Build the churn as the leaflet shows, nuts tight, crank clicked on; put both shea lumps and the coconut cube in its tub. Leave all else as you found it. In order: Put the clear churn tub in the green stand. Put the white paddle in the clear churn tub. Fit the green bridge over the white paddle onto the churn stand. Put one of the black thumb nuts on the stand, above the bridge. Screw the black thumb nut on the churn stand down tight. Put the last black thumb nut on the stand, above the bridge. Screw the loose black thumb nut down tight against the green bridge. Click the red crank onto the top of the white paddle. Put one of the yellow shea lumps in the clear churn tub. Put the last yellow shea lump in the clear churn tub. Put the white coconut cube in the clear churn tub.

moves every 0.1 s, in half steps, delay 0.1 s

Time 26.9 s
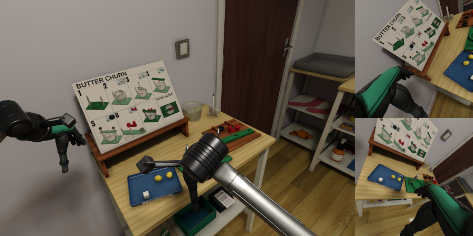C530 R502602337500600500498500600096t515488623i521606624m504606625r487607622l472604602e558582255 L411593364500600501503501400096t515512623i521394624m504394625r487393622l472396602e352584293

hold
B500498501
B501494503
B503488506
B505481510
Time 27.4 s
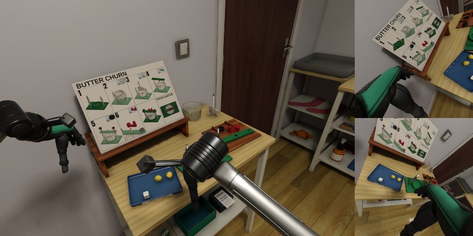C530 R502602338501600500497500600096t515488623i521606624m504606625r487607622l472604602e560582256 L411592364500600501503501400096t515512623i521394624m504394625r487393622l472396602e354584293

B507474513
B508468516
B509463519
B510458522
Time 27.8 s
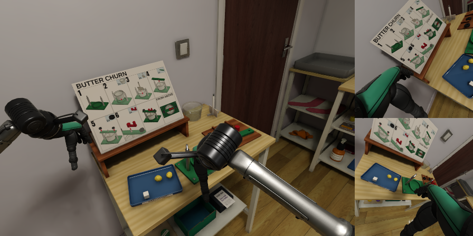C530 R510602345501600500492500600096t515488623i521606624m504606625r487607622l472604602e571582266 L418593367500600501508501400096t515512623i521394624m504394625r487393622l472396602e363584293

B512453524
R502500501 L502500501 B514449526
B515445528
B516441531
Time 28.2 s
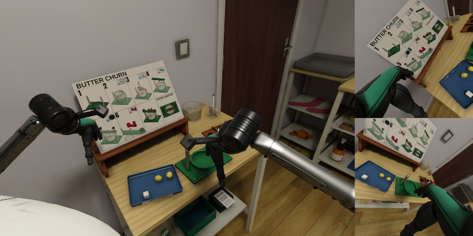C530 R521602357501600500485500599096t515488623i521606624m504606625r487607622l472604602e589582283 L428593372500600501516501401096t515512623i521394624m504394625r487393622l472396602e379584293

B517437533
B517434534
B518432534
B519431535
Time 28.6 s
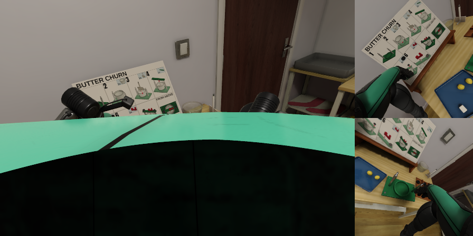C530 R535602373500600500475500597096t515488623i521606624m504606625r487607622l472604602e609582307 L440592379500600501526501403096t515512623i521394624m504394625r487393622l472396602e400584296

B519430536
B519430537
B519430536
B519430536
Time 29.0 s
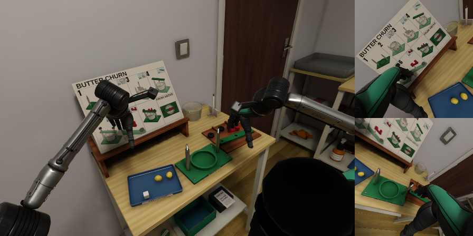C530 R547602393500600500464500593096t515488623i521606624m504606625r487607622l472604602e628582335 L452593388499600500536501407096t515512623i521394624m504394625r487393622l472396602e421584301

B518431535
B518433534
B517435533
B516438532
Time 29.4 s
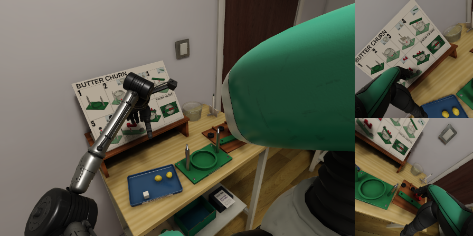C530 R557602413500600500455500589096t515488623i521606624m504606625r487607622l472604602e644582364 L463593398499600500546501411096t515512623i521394624m504394625r487393622l472396602e441584308

B515442530
B515446528
B513450526
B512454524
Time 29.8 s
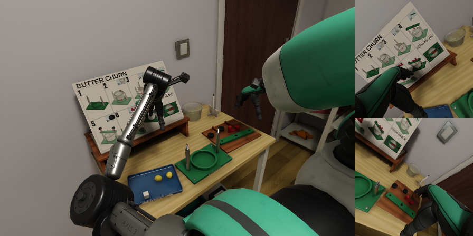C530 R563602430500600500447500585096t515488623i521606624m504606625r487607622l472604602e654582389 L471593407499600500553501415096t515512623i521394624m504394625r487393622l472396602e457584316

B510459521
B509465518
B507471515
B506477512
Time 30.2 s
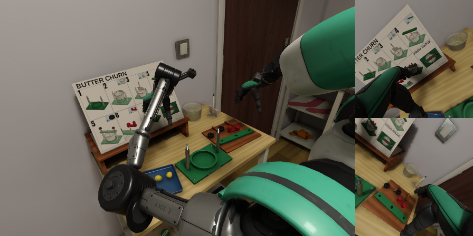C530 R567602442500600500442500582096t515488623i521606624m504606625r487607622l472604602e659582405 L476593414499600500558501419096t515512623i521394624m504394625r487393622l472396602e467584321

B504483509
B503489505
hold
hold
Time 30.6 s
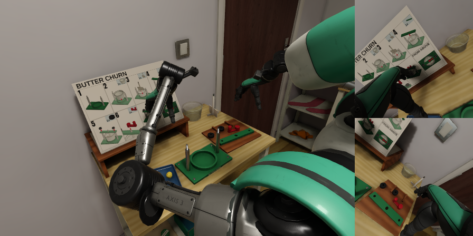C530 R568602446500600500441500581096t515488623i521606624m504606625r487607622l472604602e661582411 L478593416499600500560500420096t515512623i521394624m504394625r487393622l472396602e470584323

hold
hold
hold
hold
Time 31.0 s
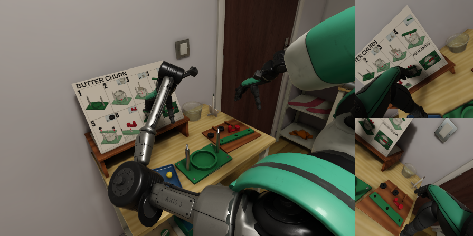C530 R567602445500600500441500581096t515488623i521606624m504606625r487607622l472604602e661582410 L477593415499600500560501420096t515512623i521394624m504394625r487393622l472396602e470584323

hold
Ri501500500r500494501l500499500
Ri502500500m501500500r500467498l502482507
Rm502500500r502438474l505451500
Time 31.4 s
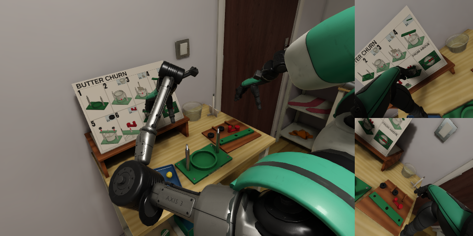C530 R567602445500600500441500581096t515488623i522605624m504606625r487596623l472600604e661582411 L477593415499600500560501420096t515512623i521394624m504394625r487393622l472396602e470584323

Rm502500500r502445453l507438474
Ri501500500r503469452l505456455
Rl503484459
Rl500499479
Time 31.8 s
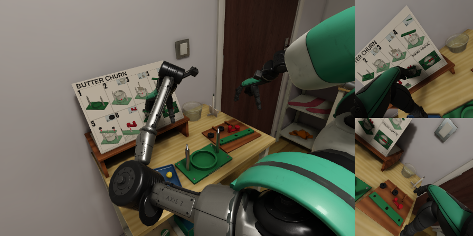C530 R567602445500600500441500581096t515488623i524605624m506606625r490540572l478538567e661582411 L477593416499600500560501420096t515512623i521394624m504394625r487393622l472396602e470584323

hold
R494500504t500505501i500492501m500495500r500501496l501500498 L496502494
R484504513t500510501i500486501m500489500 L489506480
R468510523502502501500t500511501i500486501m500488500 L475514461
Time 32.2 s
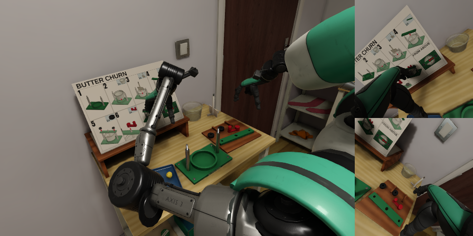C530 R566603447500600500441500581092t515493624i524597626m506601625r490540567l479539560e659583412 L476593414499600500560501420096t515512623i521394624m504394625r487393622l472396602e469585321

R450514535504504502500t500513500i500489500m500488500 L462522442
R435518546506506502500t500512500i500489500m500488500 L451528427
R424522555505508504500t500513500i500490500m500488500 L445530415
R420526559507508505500t500513500i500489500m500488500 L442532412
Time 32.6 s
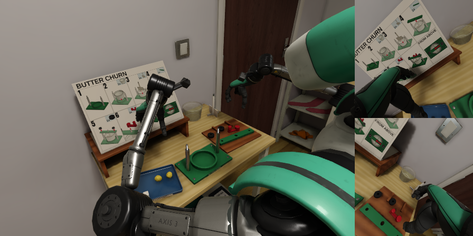C530 R553607456499600502445497583061t515508624i524582626m506586625r490540567l479539560e644590417 L467599399499600501560501420096t515512623i521394624m504394625r487393622l472396602e464589305

R420526559507510503500t500512500i500488500m500488500 L443534410
R422526560509510504500t500510500i500495500m500488500 L443534410e488492386
R420528559508510506500t500507500i500495500m500495500 L442532412
R420530559508510506500t500502500m500496500e419514502 L443532410
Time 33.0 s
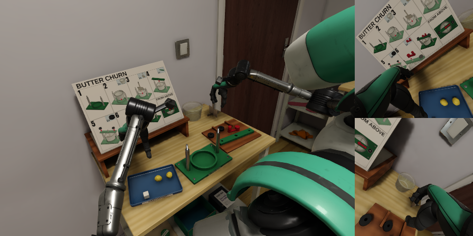C530 R536613470497600507450493587037t515521624i524573626m506572625r490540567l479539560e626593419 L454606379499600500559501420096t515512623i521394624m504394625r487393622l472396602e461589280

R422532560508508506500t500499500i500499500m500499500e416510499 L443534410
R426536555507508505500t500504499i500496499m500495499r500500499l500500499e425498498 L443532415
R436536549507508505500t500501500i500499500m500499500e438482502 L449526421
R451534538507506503500t500504499i500497499m500498499e455476504 L458522434
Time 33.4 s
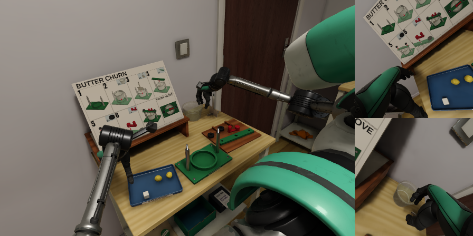C530 R520621481495599511456488589031t515523624i524569625m506569625r490540566l479539559e609593419 L443613361499600500559501419096t515512623i521394624m504394625r487393622l472396602e464578257

R469526526t500500501i500501500m500502500e471482503 L470514452
R485520515e485492500 L481510472500498500500
R495510507501502503500 L492504488
hold
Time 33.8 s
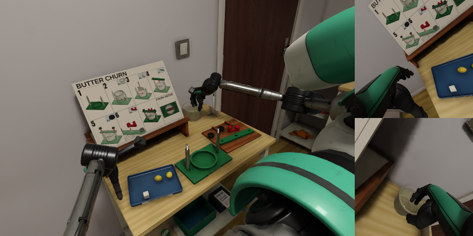C530 R515625485494599513457486589032t515523625i524570625m506570625r490540566l479539559e605590420 L438616354499600500559501420096t515512623i521394624m504394625r487393622l472396602e467570250

hold
R502516501t500504499i500499500m500499500
R502532501t500507499i500496500m500496500
R502540501
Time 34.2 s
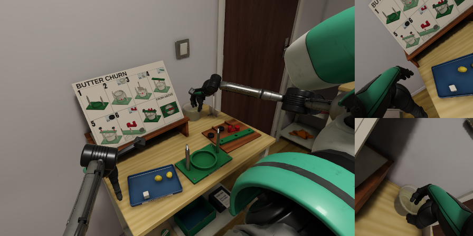C530 R515629485494599513458485589028t515526624i524569625m506569625r490540566l479539559e605591419 L438616354499600500559501420096t515512623i521394624m504394625r487393622l472396602e467570250

R502534501t500504500i500496500m500496500
R501520498t500503500i500496500m500496500
R501506498i500496500m500496500
Rt500503500i500496500m500496500
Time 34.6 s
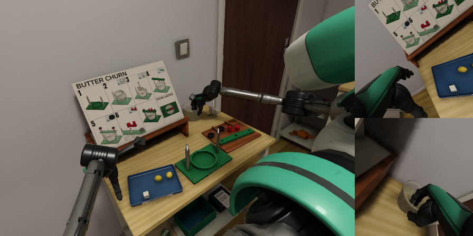C530 R516633485494599513458485589018t515531624i524563625m506564625r490540566l479539559e605593419 L438616354499600500560500420096t515512623i521394624m504394625r487393622l472396602e467570250

Rt500503500i500496500m500496500
Rt500503500i500495500m500496500
Rt500503500i500495500m500496500
Rt500503500i500495500m500496500
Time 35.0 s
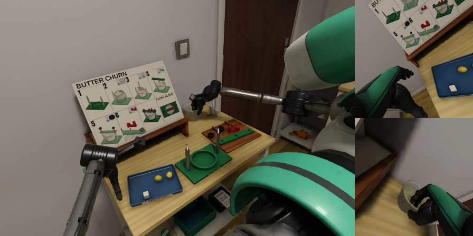C530 R516633485494599513458485589009t515534624i524558625m506559625r490540566l479539559e605593419 L438616354499600500560500420096t515512623i521394624m504394625r487393622l472396602e467570250

Rt500504500i500495500m500496500
Ri500495500m500496500
Rt500504500i500495500m500496500
R500496500t499500500i500499500m500496500
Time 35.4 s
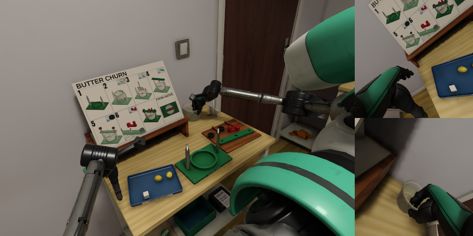C530 R516633485494599513458485589002t515537624i524553626m506555625r490540566l479539559e605593419 L438616354499600500560500420096t515512623i521394624m504394625r487393622l472396602e467570250

R501482498t500502499i499498499m500500499
R501464492t500506498i499497499m500499499r500500499
R501442478502500501500t501510497i499495498m500498498r500500497l501500497
R501426463
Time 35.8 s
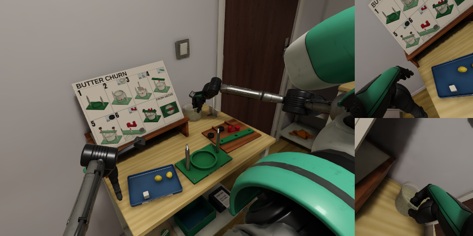C530 R516624482493599514458484589000t515539624i524552626m506555625r490540564l479539558e607591420 L438616354499600500559500420096t515512623i521394624m504394625r487393622l472396602e467570250

R503418442504498502500m500496498r500500497
R507420429r500500497l501501497e522492505
R507426418502500501500
R505432413502500501500r500500497
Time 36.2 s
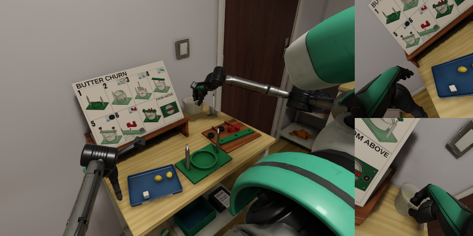C530 R517609469492598516457482589000t515539624i524552625m506555625r490540561l479540555e611589421 L438616354499600500560500420096t515512623i521394624m504394625r487393622l472396602e467570250

R503440406504500502500r500501497l500500498
R505446402
R505454398502500501500e499472508
R505458396502500501500r500501498l500501499e499450513
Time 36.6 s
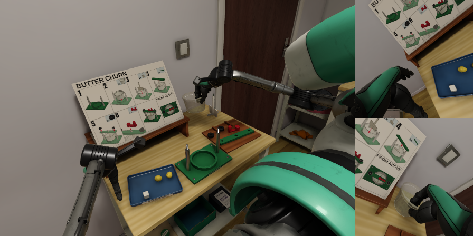C530 R517597448490598519458479588000t515539624i524552625m506555625r490541559l479540553e612585422 L438616354499600500560500420096t515512623i521394624m504394625r487393622l472396602e467570250

R506468394503500499500e497440512
R505476391503500499500e490436509
R506486389502500501500r500501499l500501499e482436506
R507498388502500501500e475438502
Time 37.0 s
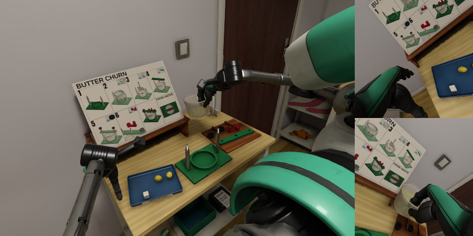C530 R519592425489597522458476588000t515539624i524552625m506555625r490541557l478541552e611572424 L438616354499600500560500420096t515512623i521394624m504394625r487393622l472396602e467570250

R506514389502500501500e467440497
R504530395502500501500r499501499e458442491
R506552405502500501500e454450487
R507570418503500499500e450458485
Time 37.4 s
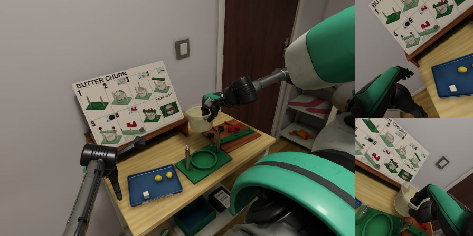C530 R520598403488596524459473587000t515539624i524552625m506555625r490543556l478541551e602560423 L438616354499600500560500420096t515512623i521394624m504394625r487393622l472396602e467570250

R504582441503500499500e452464484
R502584460502500501500e454468480
R501576477502498501500e459472478
R503564488e466474479
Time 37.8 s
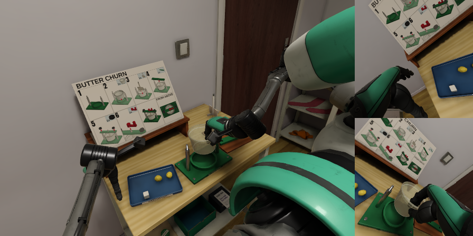C530 R520616393488596527458471586000t515539624i524552625m506555625r490543556l478541551e592553418 L438616354499600500560500420096t515512623i521394624m504394625r487393622l472396602e467570250

R502544496500500500500e475478483
R501532498e484492491
R500516500
hold
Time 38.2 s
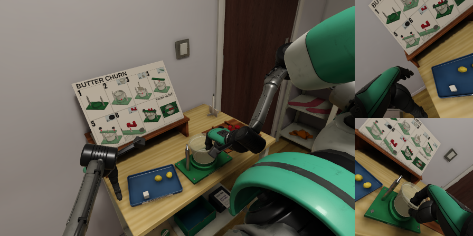C530 R520623392487596527458471586000t515539624i524552625m506555625r490543556l478541551e588551416 L438616354499600500560500420096t515512623i521394624m504394625r487393622l472396602e467570250

hold
Rt502508497
R500500500
R502506501504500506500
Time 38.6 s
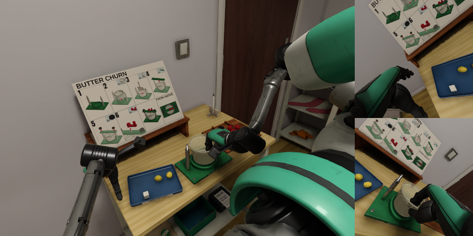C530 R520623392488596527458471586000t516539624i524552625m506555625r490543556l478541551e588551416 L438616354499600500560500420096t515512623i521394624m504394625r487393622l472396602e467570250

R502514501509500510500
R502520501505500509500
R500522500
R500522500
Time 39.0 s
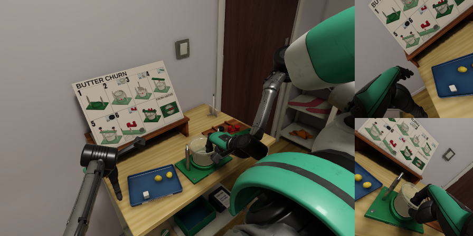C530 R520628393482594530460466585000t516539624i524552625m506554625r490543556l478541551e587553416 L438616354499600500560500420096t515512623i521394624m504394625r487393622l472396602e467570250

R500520500
R500510500
hold
hold
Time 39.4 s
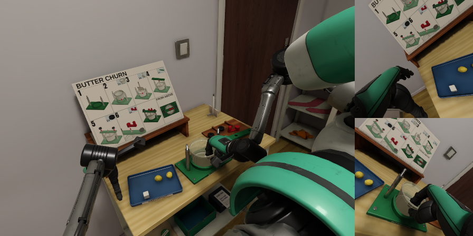C530 R520630393482594530460466585000t516539624i524552625m506554625r490543556l478541551e586554415 L438616354499600500560501420096t515512623i521394624m504394625r487393622l472396602e467570250

Rt501504499i499498499m500498499
Rt500501500i500499500m500499500
Rt500499500i500501500m500501500
Rt500498500i500502500m500502500
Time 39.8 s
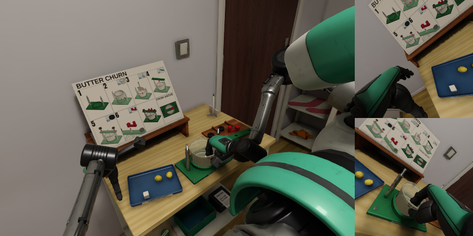C530 R520630393483594530460466585002t515537624i524553626m507555625r490543556l478541551e586554416 L438616354499600500560500420096t515512623i521394624m504394625r487393622l472396602e467570250

Rt500498500i500503500m500503500
Rt500497500i500503500m500503500
R500500500t500491500i500511500m500508500r500499502l500500502
Rt500486500i500515500m500513500r500498506l500499503
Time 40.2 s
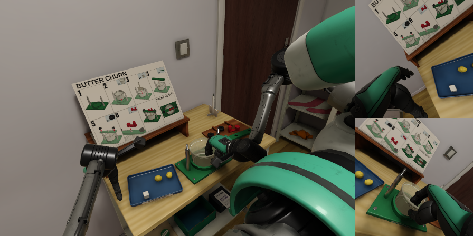C530 R520630393483594530460466585010t515534624i524558626m507559625r490542557l478541551e586554416 L438616354499600500560500420096t515512623i521394624m504394625r487393622l472396602e467570250

Rt500489500i500514500m500512500r500500505l501498506
Rr500499503
Rr500500502l500500503
Rr500500502l500500502
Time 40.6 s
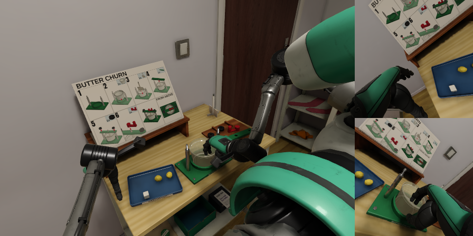C530 R520630393483594530460466585034t515523624i524572626m507571625r490541562l478540557e586555415 L438616354499600500560500420096t515512623i521394624m504394625r487393622l472396602e467570250

R500492500r500500502l500500502
R502476501r500500502l501499502
R503454508r500500502
R503434519496502498500
R505422535493504497500r500499501
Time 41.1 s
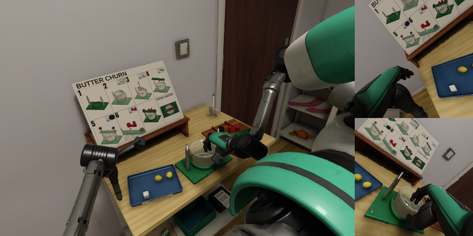C530 R521623394483594529460466585034t515523624i524572626m507571625r490541565l479539559e591549417 L438616354499600500559500420096t515512623i521394624m504394625r487393622l472396602e467570250

R508420553493504497500
R512426573493504497500r500499501
R516436585491504496500
R517448592491504496500
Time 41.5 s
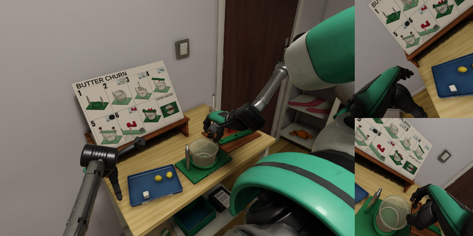C530 R523607407486596524462472588034t515523624i524572626m507571625r490540566l479539559e608542420 L438616354499600500559500420096t515512623i521394624m504394625r487393622l472396602e467570250

R516458596493504497500
R516468600493506497500
R517476603493506497500
R519482604493504497500
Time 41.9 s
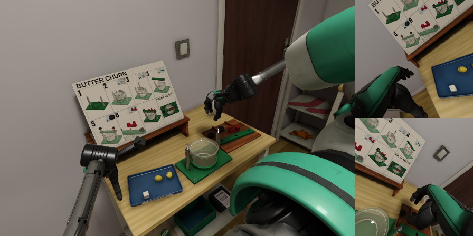C530 R526598428489598518465479591034t515523624i524572626m507571625r490540566l479539559e623543421 L438616354499600500560501420096t515512623i521394624m504394625r487393622l472396602e467570250

R519488604493504497500
R519492604493504497500
R519496604493504497500
R518500606493506497500
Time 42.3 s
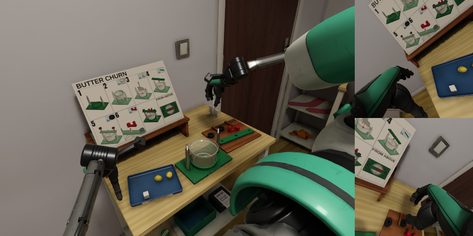C530 R530596450492599512467486593034t515523624i524572626m507571625r490540566l479539559e628546422 L438616354499600500560501420096t515512623i521394624m504394625r487393622l472396602e467570250

R519504604493506497500
R519508604494504498500
R517512603495504496500
R517518603493504495500
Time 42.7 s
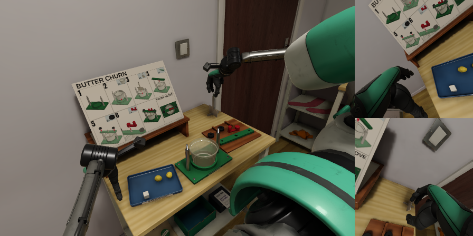C530 R535598473495600507470492595034t515523624i524572626m507571625r490540566l479539559e626549423 L438616354499600500560501420096t515512623i521394624m504394625r487393622l472396602e467570250

R518524601493504497500
R514530593494504498500
R512534579494504498500
R510534559
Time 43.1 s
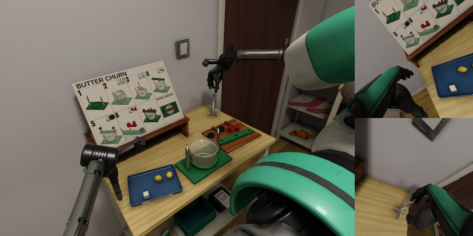C530 R539605496499600500473500596034t515523624i524572626m507571625r490540566l479539559e617554424 L438616354499600500560501420096t515512623i521394624m504394625r487393622l472396602e467570250

R505532535500502500500
R501524513
hold
hold
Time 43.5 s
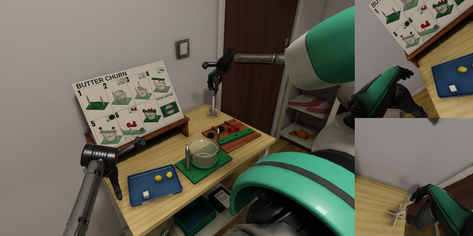C530 R540610501499600500474500596034t515523624i524572626m507571625r490540566l479539559e614557424 L438616354499600500560500420096t515512623i521394624m504394625r487393622l472396602e467570250

hold
R500500500
R500506500t500504501i500494500m500496501
R500516500
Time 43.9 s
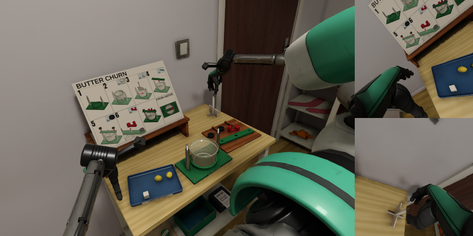C530 R540610501499600500474500596033t515523624i524571626m507571625r490540566l479539559e614557424 L438616354499600500560500420096t515512623i521394624m504394625r487393622l472396602e467570250

R498530499t500504500i500494500m500495500
R498542499t500506500i500494500m500494500
R500542500t500506500i500494500m500494500e496506500
R500532500i500494500m500494500e496504500
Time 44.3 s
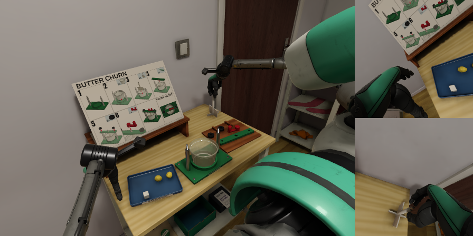C530 R540618501499600500474500596018t515530625i524562626m507563626r490540566l479539559e613559424 L438616354499600500560500420096t515512623i521394624m504394625r487393622l472396602e467570250

R500518500t500505500i500494500m500494500e497506501
R501508498t500506500i500494500m500494500
Rt500506500i499493500m500494500
Rt500506499i499493499m500494499
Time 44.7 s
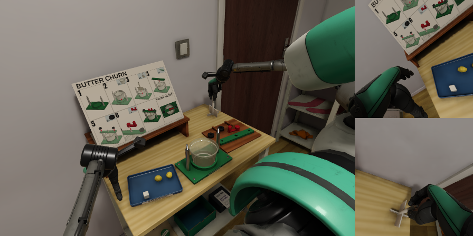C530 R540621501499600500474500596006t516535625i524555626m507557626r490540566l479539559e613560424 L438616354499600500560500420096t515512623i521394624m504394625r487393622l472396602e467570250

Rt500504499i499498499m500497499
R500500500t500508497i499498498m499497497r500501498l500501498
Rm499497498r500500497l501500497
hold
